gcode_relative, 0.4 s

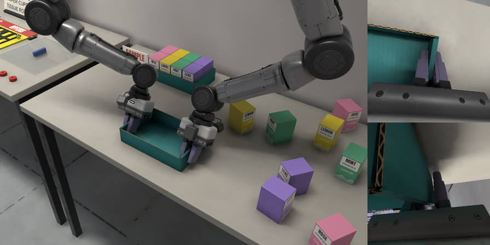R -19 -144 30, -52 -1 -86, 2 -100 0, 18. L -25 79 29, -51 -1 -86, -2 100 0, 7. Base. Camera -612 -553 715, 64 46 -62, 59 -81 1

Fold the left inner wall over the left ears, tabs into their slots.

T2 G91 G1 X0.0 Y0.0 Z0.0 A0.0 B0.0 C0.0 S16.0
